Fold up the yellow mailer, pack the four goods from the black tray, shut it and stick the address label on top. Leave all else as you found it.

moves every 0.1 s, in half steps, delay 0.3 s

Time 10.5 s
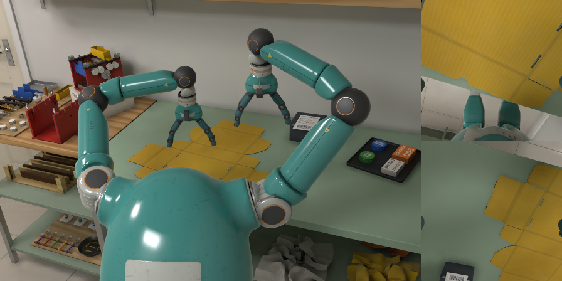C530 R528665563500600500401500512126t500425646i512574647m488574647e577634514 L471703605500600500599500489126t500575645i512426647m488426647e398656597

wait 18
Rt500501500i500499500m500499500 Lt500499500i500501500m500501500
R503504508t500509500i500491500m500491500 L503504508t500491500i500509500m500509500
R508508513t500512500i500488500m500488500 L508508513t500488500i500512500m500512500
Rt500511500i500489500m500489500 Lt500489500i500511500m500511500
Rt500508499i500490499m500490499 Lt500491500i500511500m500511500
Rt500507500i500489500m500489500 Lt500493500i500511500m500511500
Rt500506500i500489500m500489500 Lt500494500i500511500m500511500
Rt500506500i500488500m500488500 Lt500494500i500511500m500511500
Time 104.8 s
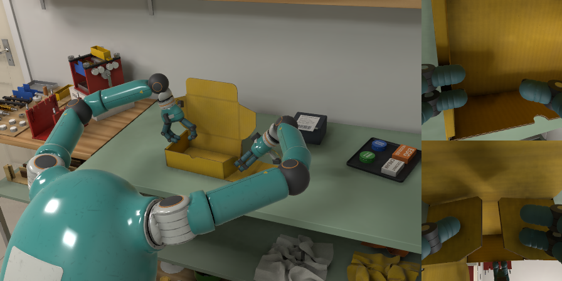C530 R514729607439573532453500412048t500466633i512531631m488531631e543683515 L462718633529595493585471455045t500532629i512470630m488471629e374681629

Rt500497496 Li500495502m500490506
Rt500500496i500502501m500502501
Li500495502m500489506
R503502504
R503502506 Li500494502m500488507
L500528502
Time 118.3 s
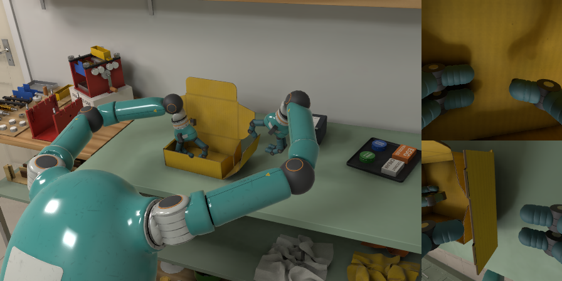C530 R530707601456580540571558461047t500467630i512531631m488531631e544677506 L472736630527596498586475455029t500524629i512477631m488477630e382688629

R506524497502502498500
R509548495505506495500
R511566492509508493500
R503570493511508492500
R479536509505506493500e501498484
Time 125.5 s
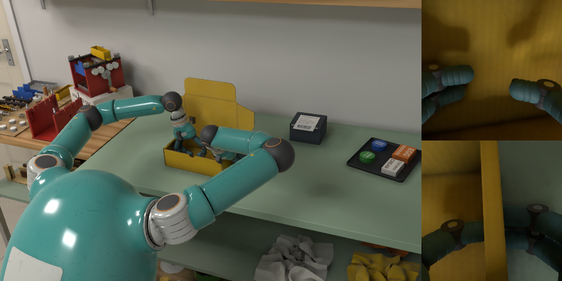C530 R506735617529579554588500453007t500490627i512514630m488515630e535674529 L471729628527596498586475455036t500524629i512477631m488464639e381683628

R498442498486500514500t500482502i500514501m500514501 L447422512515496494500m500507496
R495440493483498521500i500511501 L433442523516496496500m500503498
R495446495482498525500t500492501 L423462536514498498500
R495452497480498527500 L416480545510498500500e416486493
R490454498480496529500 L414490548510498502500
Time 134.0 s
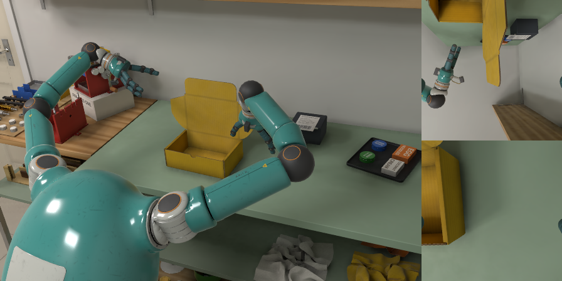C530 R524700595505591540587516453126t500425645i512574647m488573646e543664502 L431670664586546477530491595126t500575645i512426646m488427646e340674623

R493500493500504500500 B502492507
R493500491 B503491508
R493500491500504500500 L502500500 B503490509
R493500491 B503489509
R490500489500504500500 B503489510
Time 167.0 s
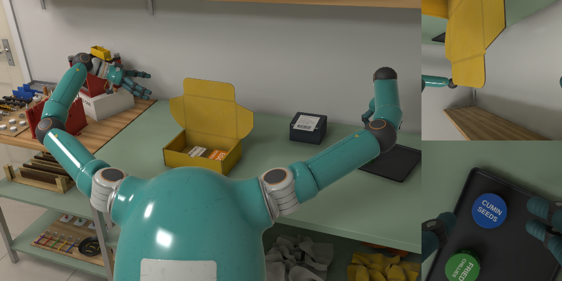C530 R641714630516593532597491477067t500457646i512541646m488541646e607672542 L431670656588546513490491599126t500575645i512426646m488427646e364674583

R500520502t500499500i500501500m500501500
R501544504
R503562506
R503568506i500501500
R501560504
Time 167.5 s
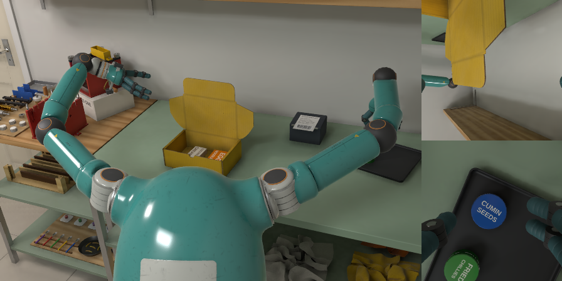C530 R641717630517593531597490477067t500457646i512541646m488541646e607673542 L431670656588546513490491599126t500575645i512426646m488427646e364674583

R500546502e502508498
R500526500e500498498
hold
hold
hold
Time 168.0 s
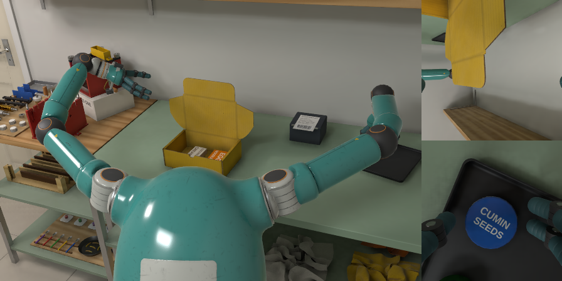C530 R641732631517593531597490477068t500457646i512542646m488542646e608676542 L431670656588546513490491599126t500575645i512426646m488427646e364674583

Rt500505500i500495500m500495500
R500502500500500500500
Ri500495500m500495500
Rt500505500i500495500m500495500
Rt500505500i500495500m500495500
Rt500505500i500495500m500495500
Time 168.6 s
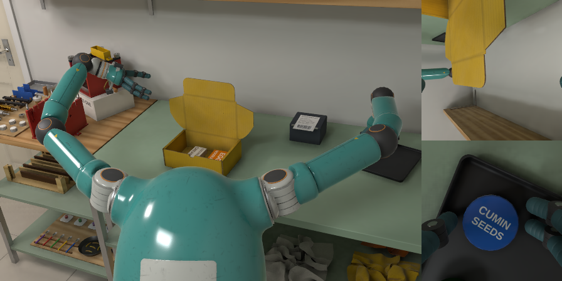C530 R641732631516593532597491477061t500460646i512538646m488538646e608676541 L431670656588546513490491599126t500575645i512426646m488427646e364674583

Rt500505500i500495500m500495500
Rt500505500i500495500m500495500
Rt500505500i500495500m500495500
R500500502t500500499i500495500m500500501
Ri500495500m500501500
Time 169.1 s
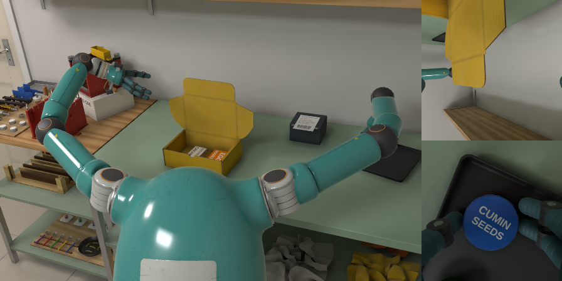C530 R641732631516593532597491477049t500466646i512532647m488532647e608676541 L431670656588546513490491599126t500575645i512426646m488427646e364674583

Rt500504499i500499499m500497499
Rt500509499i500497499m500494499
Rt500513498i500494498m500491498
hold
Ri500492498
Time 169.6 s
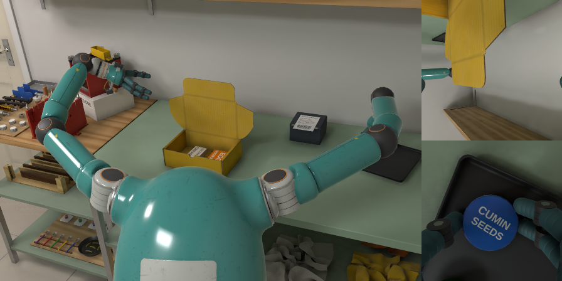C530 R641732631517593532597491477047t500466645i512528647m488531647e608676542 L431670656588546513490491599126t500575645i512426646m488427646e364674583

R500488500
R500468500i500493499
R491450495
R474444492
R449452484500504500500
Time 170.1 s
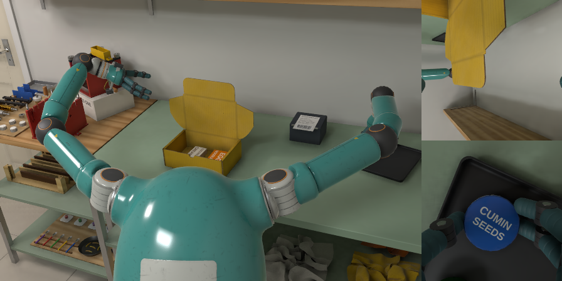C530 R641729631517593532597491477045t500468645i512528646m488531647e607675542 L431670656588546513490491599126t500575645i512426646m488427646e364674583

R423468476500506500500
R408482470500506500500
R404488468500506500500
R404486468500506502500
R404488468498506502500
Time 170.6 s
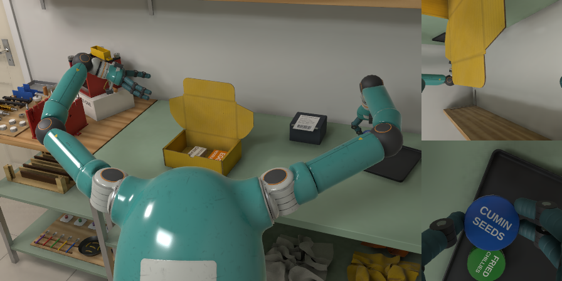C530 R626719626518593532596490474045t500468645i512528646m488531647e609671534 L431670656588546513490491599126t500575645i512426646m488427646e364674583

R402486469498506502500
R402486469498506500500
R404486468500506500500
R404488470500506502500
R402488471498506502500e491486520
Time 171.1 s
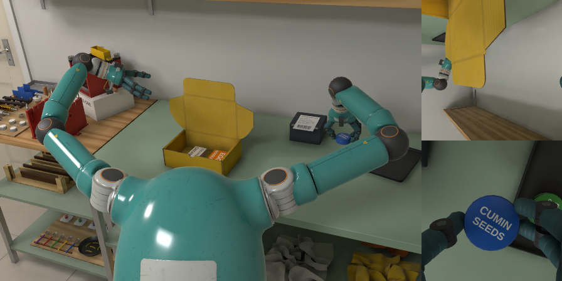C530 R599715618519593531594491468045t500468645i512528646m488531647e610670529 L431670656588546513490491599126t500575645i512426646m488427646e364674583

R402488471498506500500e488482526
R404486468500506500500
R404486468500506502500
R404486468498506502500
R404488470498506500500
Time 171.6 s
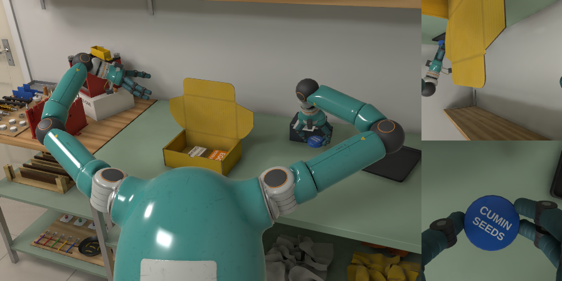C530 R573711609521593530592491463045t500468645i512528646m488531647e607667535 L431670656588546513490491599126t500575645i512426646m488427646e364674583

R402488471500506500500
R401488473500506502500e455468560
R400488481498506502500
R400492495498506500500
R401496511
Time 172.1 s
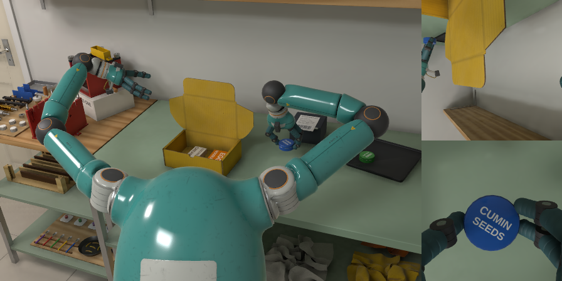C530 R546708601522593529590492458045t500468645i512528646m488531647e599661549 L431670656588546513490491599126t500575645i512426646m488427646e364674583

R403498525e420480571
R404500535e417482564
R407502543e414488558
R408504547
R411504550
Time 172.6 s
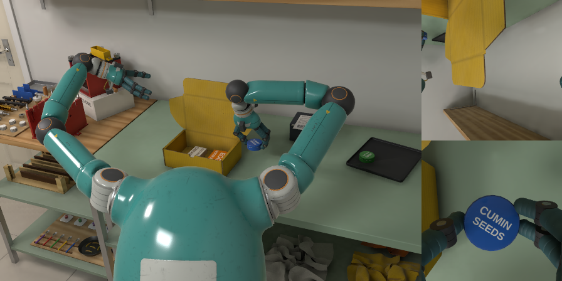C530 R520707605523593528589492455045t500468645i512528646m488531647e578654569 L431670656588546513490491599126t500575645i512426646m488427646e364674583

R415508554
R420512557
R435526551
R459548539502500502500
R482564527
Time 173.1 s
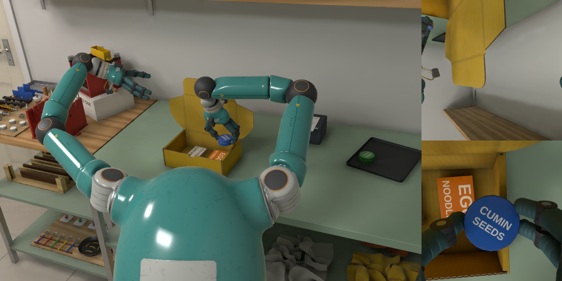C530 R496709619523593527589491455045t500468645i512528646m488531647e554655582 L431670656588546513490491599126t500575645i512426646m488427646e364674583

R496566515
R501556508e499520508
R502542502
R500524500
R500510500
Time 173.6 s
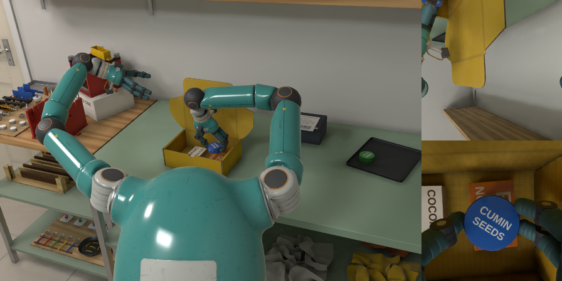C530 R491724626523593528589492455045t500468645i512528646m488531647e548663586 L431670656588546513490491599126t500575645i512426646m488427646e364674583

R500502500
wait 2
Rt500505499i500496499m500496499
Rt500499500i500499500m500499500
Rt500498500i500502500m500502500
Rt500498500i500503500m500503500
Rt500497500i500504500m500504500
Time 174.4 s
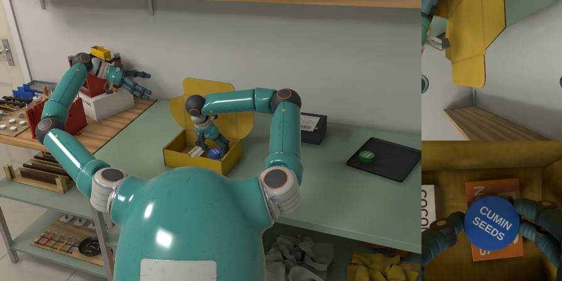C530 R491727626522593528589492455047t500466645i512529646m488531647e548664587 L431670656588546513490491599126t500575645i512426646m488427646e364674583

Rt500493500i500510500m500508500
Rt500492500i500511500m500509500
hold
hold
hold
R500488498
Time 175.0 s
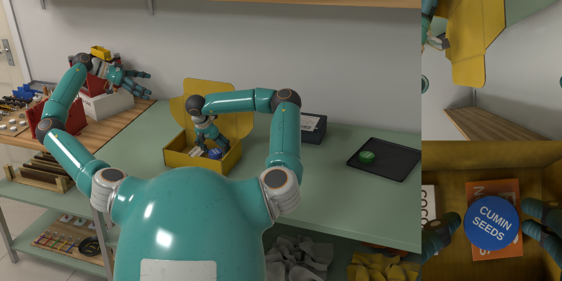C530 R491727626522593528589492455063t500459645i512539647m488540647e548664587 L431670656588546513490491599126t500575645i512426646m488427646e364674583

R500466498
R501444494
R508432489
R529436477500496500500
R557456463500494500500
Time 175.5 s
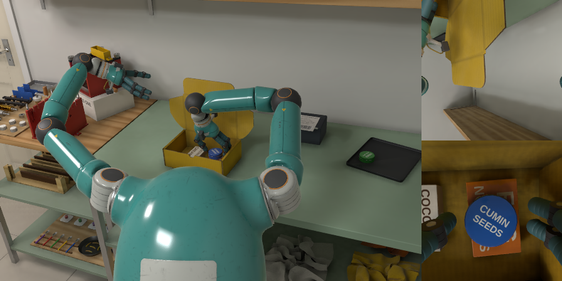C530 R491722626522593529589493455068t500457645i512542647m488542647e549661586 L431670656588546513490491599126t500575645i512426646m488427646e364674583

R577474452500492500500
R587486446498492500500
R587490446498492498500e590494452
R587492448500492498500e588496444
R590492452500490500500e589502436
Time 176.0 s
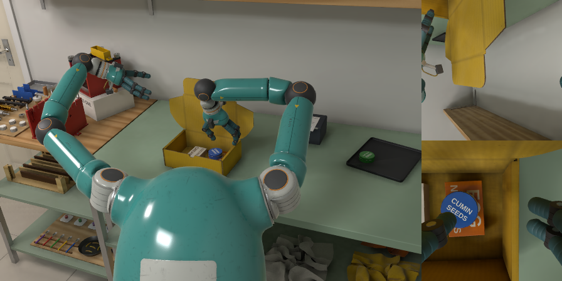C530 R504709616520593530591493460068t500457645i512542647m488542647e566656577 L431670656588546513490491599126t500575645i512426646m488427646e364674583

R592494455498490500500e588510430
R595494463498492498500e583514424
R599498472498494498500e578518417
R601500484500494500500
R604502494500494500500
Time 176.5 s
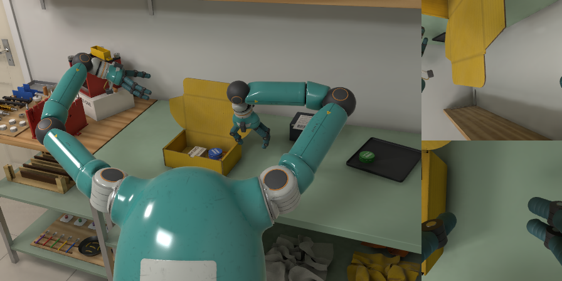C530 R528707603518593531594493468068t500457645i512542647m488542647e590657559 L431670656588546513490491599126t500575645i512426646m488427646e364674583

R604504502500494498500
R601508509500494498500
R601508515500494500500
R602508517500494500500
R602508519500496498500
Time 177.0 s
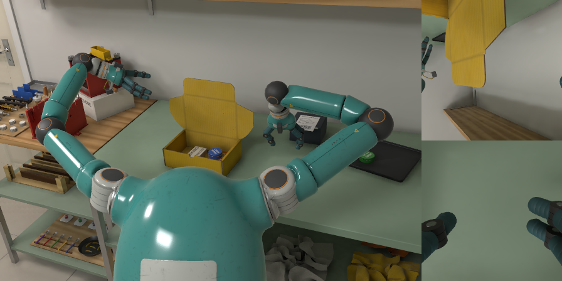C530 R556708601516593532596492473068t500457645i512542647m488542647e606665536 L431670656588546513490491599126t500575645i512426646m488427646e364674583

R602508517500496498500
R602508517500494500500
R602508517500494500500
R602508517500494498500
R600508517
